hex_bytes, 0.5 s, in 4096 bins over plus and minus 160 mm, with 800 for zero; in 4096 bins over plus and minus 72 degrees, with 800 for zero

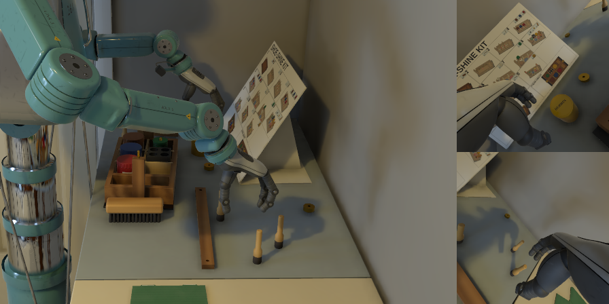R 67 666 1207, 0 100 0, 96 0 27, 59, tips 15 9 124, 24 83 125, 7 84 125. L -42 706 1793, 0 100 0, -100 0 9, 64, tips 15 -7 124, 24 -86 125, 6 -86 125. Base. Camera 800, 2 41 91, 100 -5 0

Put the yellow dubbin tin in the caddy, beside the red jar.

8008008008008008006298008008008008008008008008008018077FD80080080056180080080080080080080080080080057A800
